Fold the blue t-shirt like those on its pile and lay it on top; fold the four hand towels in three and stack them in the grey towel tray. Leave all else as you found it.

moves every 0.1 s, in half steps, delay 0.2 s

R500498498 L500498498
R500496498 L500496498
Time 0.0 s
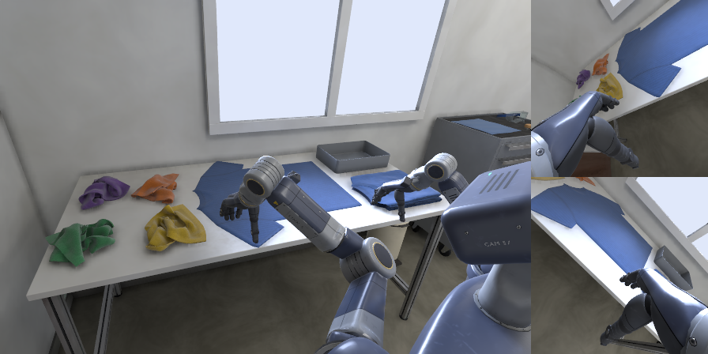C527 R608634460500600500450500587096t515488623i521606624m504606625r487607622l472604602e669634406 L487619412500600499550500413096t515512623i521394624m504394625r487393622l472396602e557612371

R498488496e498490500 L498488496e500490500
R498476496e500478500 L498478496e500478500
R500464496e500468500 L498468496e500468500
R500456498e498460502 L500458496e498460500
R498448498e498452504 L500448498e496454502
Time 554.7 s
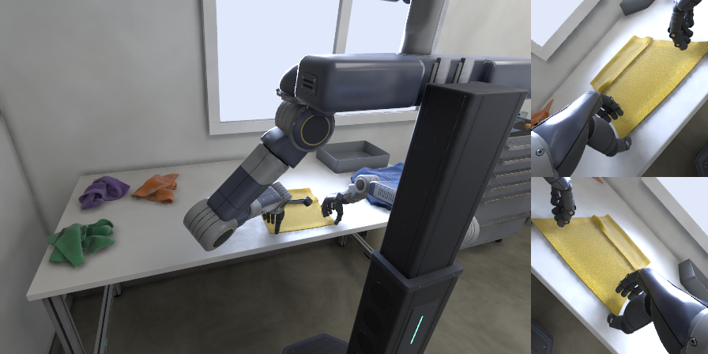C527 R569664488498600503446497584043t515518624i521575625m504575626r487576622l472578609e616604395 L514665473500600503503503400043t515482624i521424625m504424625r488424622l473423610e470596382

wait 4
L502498500
hold
L502498500
hold
hold
R502502498
L502502500
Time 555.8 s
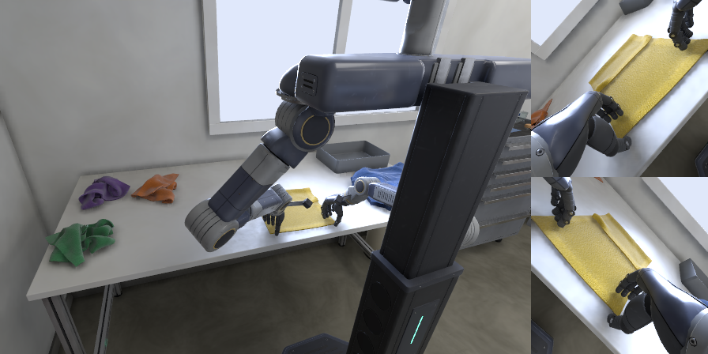C527 R569665488498600503446497584043t515518624i521575625m504575626r487576622l473578609e616604395 L514665473500600503503503400043t515482624i521424625m504424625r488424622l473423610e471596382

R502502500 L502504500
R502504500 L500504500
L500504498
R502504498
R502506498 L502502498
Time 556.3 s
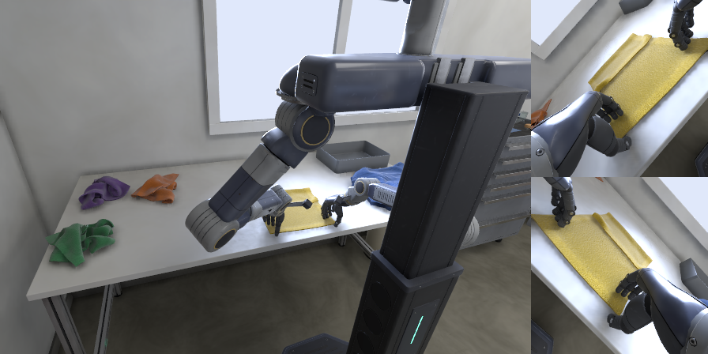C527 R569666488498600503446497584043t515518624i521575625m504575626r487576622l472578609e616604395 L514666473500600503503503400043t515482624i521424625m504424625r488424622l473423610e471597382

L502502500
L502502500
hold
Lm499500500
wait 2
L500502498
R500504500 L500504498
Lm500500501
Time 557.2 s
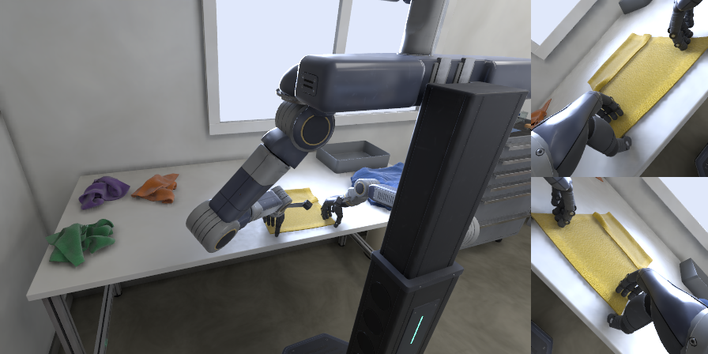C527 R569667488498600503446496584042t515518624i521575625m504575625r487576622l473578609e616604395 L514667473500600504503504400042t515482624i521425625m504425625r488424622l473423610e471597382

R502504498
Rm500501500 L500506500i500501501
hold
Rt500501500i501500501
L500504498
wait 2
R500506500t500504500i500494500m500497501r500496500l500495500 Lt500495500i500507499m500505500r500504500l500502500
Rt500505500i500493500m500496501r500495500 L500506502i500508499r500505500l500503500
R498504502t500505500i500492499m500496500r500495500l500495500 L500506504t500495500m500506500r500505500
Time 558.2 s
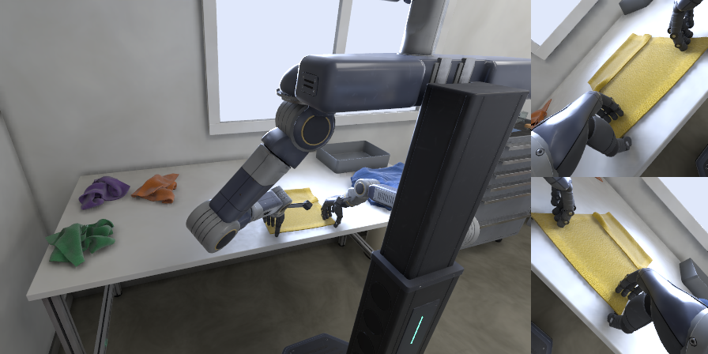C527 R569667488498600503447496584040t515519624i521574626m504575625r487575622l472577609e616604396 L514667473500600504503504400040t515481625i521426626m504426626r488425622l473423610e471597382

R498504504t500504500i500492499m500495500r500495500l500495500 L500504504t500495500i500505500m500505500r500505500l500503500
R498506504t500504500i500493500m500495500r500495500l500495500 L500504506t500495500i500505500m500505500r500505500l500504500
R498504504t500504500m500496500r500495500l500495500 L500504506t500495500i500505500m500505500r500505500
R498506502t500505500i500494500m500496500r500495500l500495500 L500506504t500495500i500505500m500505500r500505500l500504500
R498506502t500505500i500493500m500496501r500495500l500495500 L500506506t500494500i500505500m500505500r500505500l500505500
